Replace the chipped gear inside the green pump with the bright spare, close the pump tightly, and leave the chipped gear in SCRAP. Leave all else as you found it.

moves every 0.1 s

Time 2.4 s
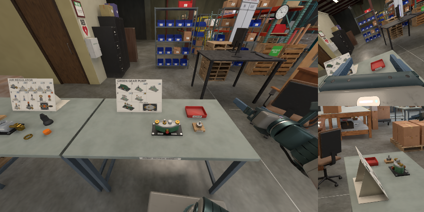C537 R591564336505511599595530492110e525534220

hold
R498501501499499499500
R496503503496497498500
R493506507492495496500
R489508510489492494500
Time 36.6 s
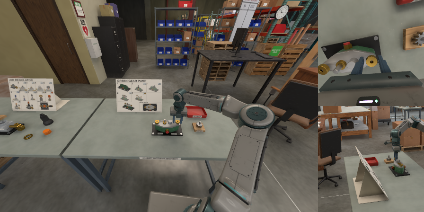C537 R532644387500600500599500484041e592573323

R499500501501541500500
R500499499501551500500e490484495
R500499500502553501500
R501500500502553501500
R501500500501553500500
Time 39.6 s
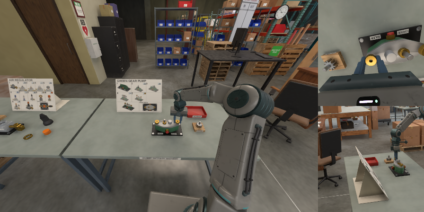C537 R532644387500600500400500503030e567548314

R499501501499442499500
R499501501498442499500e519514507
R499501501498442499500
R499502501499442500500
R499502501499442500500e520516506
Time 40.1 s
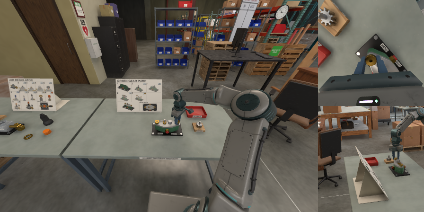C537 R532644387500600500446500416030e576554317

R499502501499442500500
R499502502498443500500e520519507
R499502502498443500500
R499502502498442500500e517521508
R499502502499442500500
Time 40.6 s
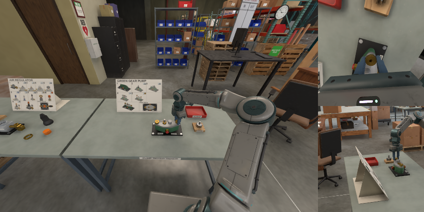C537 R533643387500600499543499410030e585563320

R499502502499442500500e515521507
R498502502499442500500
R498502502499443500500e513522508
R498502502499443500500
R498502503499446500500
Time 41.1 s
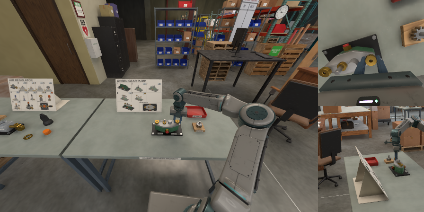C537 R532643387501600500599499488030e591572323

R498502503499465500500
R497502503500485501500
hold
hold
R497501503
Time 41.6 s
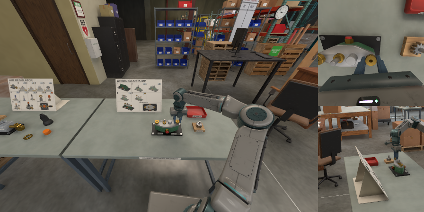C537 R532643387500600499600500509030e592574324

R497500503
R497498503e501503501
R497496503e501502501
R497495503
R497494503
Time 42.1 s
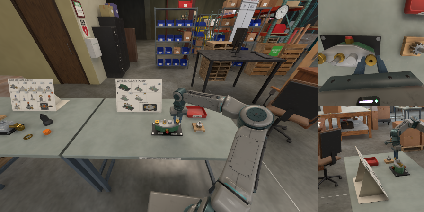C537 R533643387501600499600500509030e593575324

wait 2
R498497503
hold
R498496503
R498493502
R498488502
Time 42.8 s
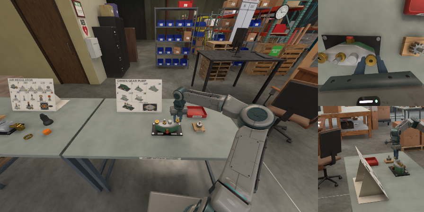C537 R532641387500600500600500510030e593574323

R499484502
R501483500500501500500
R501485494500506500500
R501491486500512500500
R503505474500516500500e510490483
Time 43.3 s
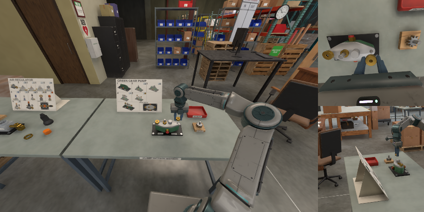C537 R533634383500600500600500498030e593569320

R504519463500518500500e516492479
R505531459500517500500
R505537461500516500500
R503541468500514501500
R502540477500512501500
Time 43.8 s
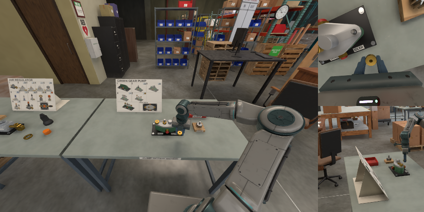C537 R535652365500600500595500469030e599566311

R502532487500507500500
R501522494e503508505
R500515498
R500511499
R500506500
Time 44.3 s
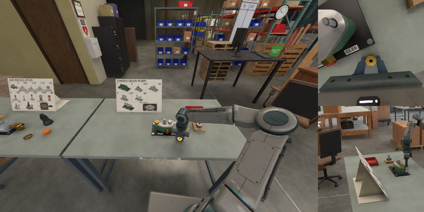C537 R535662362500600500594500465030e600570313

R500502500
hold
hold
R500500500
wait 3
R500500500500500500517
hold
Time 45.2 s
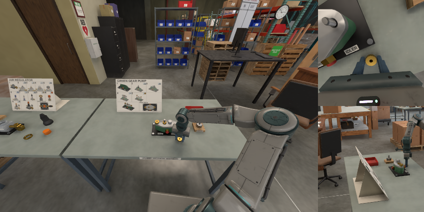C537 R535662362500600500594500465047e600570313

hold
hold
R500498500
R500492500
R498483501500502500500
R496472503500506500500
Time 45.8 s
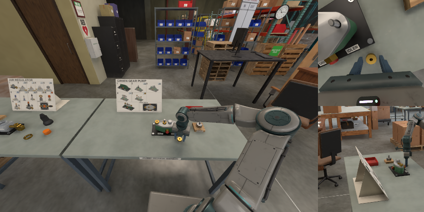C537 R535659362500600500594500465047e600568312

R490464506500510500500
R482459512501513500500e483483500
R473460517501514500503
R466465522500514500500
R462471524500514500500
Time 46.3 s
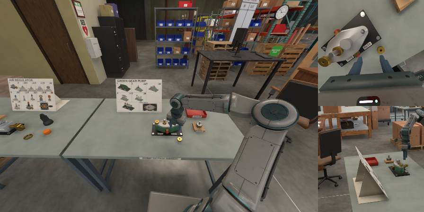C537 R524639369500600500584500445050e589560313

R459476526501514500500
R457481527501514500500
R456486529501515501500e460506527
R458493528501516501500e462510526
R465501523501517500500e466510522
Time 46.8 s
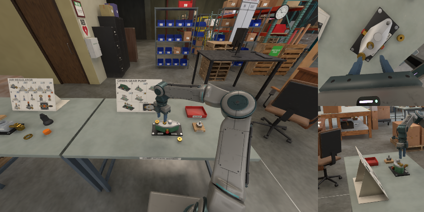C537 R502630383500600500566500425050e569560326

R473506516501515500500
R484508510501511501500
R494506505501507501500
R499503501
R500501500500501500500
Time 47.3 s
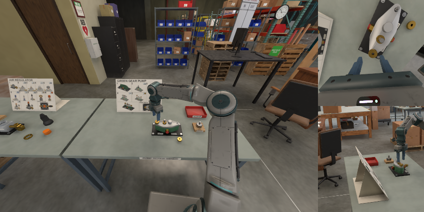C537 R494633388500600500551500414050e561563331

hold
hold
R502508498
R504516497
R504521497
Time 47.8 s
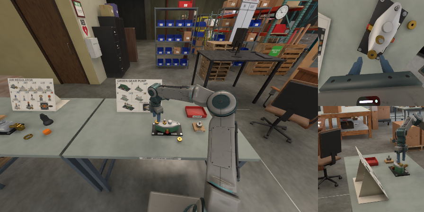C537 R494636387500600500551500414050e562564331

R502520498
R501517499
R501514500
R500508500
R499503499
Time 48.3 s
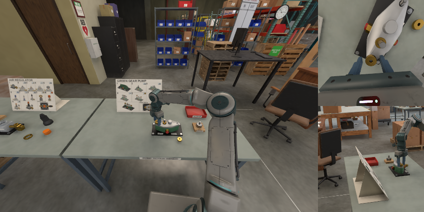C537 R495645387500600500551500414050e563566333

hold
R500500500500500500460
R501500501500500500460
R500500500500500500468
hold
hold
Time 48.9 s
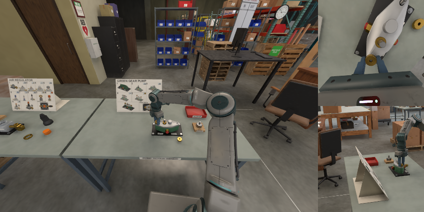C537 R495645387500600500551500414031e562566333

hold
R500500500500481500500
R500500500499462499500e508513506
R500500500499454499500
R500500501499453499500
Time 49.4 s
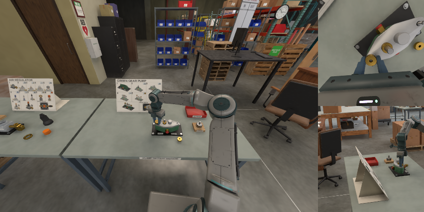C537 R495645386500600501587501450031e565569334

R500500501499453499500e507515508
R500500501498453499500
R499500501498453498500
R499500501499457498500e503513506
R499500501500472499500
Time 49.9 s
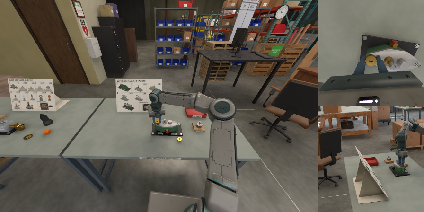C537 R495645387500600500596500528031e568577338

hold
hold
hold
R500500500500500500500
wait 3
R499500500500502500510
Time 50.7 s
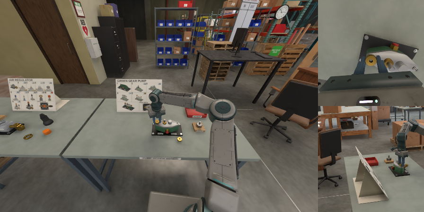C537 R496645386499600500595501532032e569577338

R499500501500506500500
R499500501501523500500
R500500500501541500500
R500500499501551500500e493486494
R500500500501553501500
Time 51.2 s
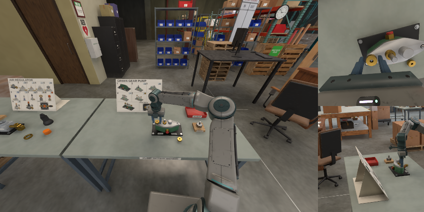C537 R495645387500600500596500473041e567573336

R501500500501553501500
R501499500502553501500e492485493
R500499500501553501500
R500500500501553501500
R500499500501553501500
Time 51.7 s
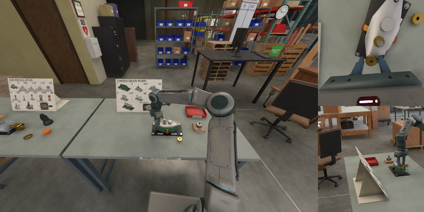C537 R495645387500600500533500406041e562565332

R500499499501553500500e489486492
R501499500501553501500
R500500500501553501500
R501500499501553501500
R500499499501553501500e487489492
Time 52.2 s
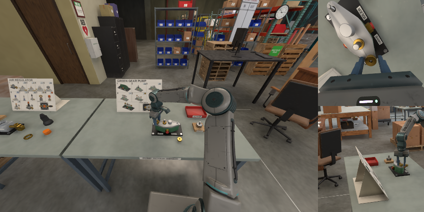C537 R495645387500600500449500414041e555558328

R501499500501553501500
R500499500501553500500
R500500500501553500500
R500500500501553501500e488492494
R501499500501553501500
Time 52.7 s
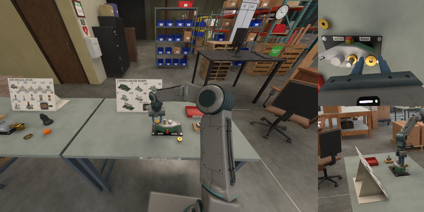C537 R495645387500600500400500493041e548552324

R501499499501553501500
R500499500501553501500
R500500500501549500484
R500500500501532500500e493497497
R499500500501510500500
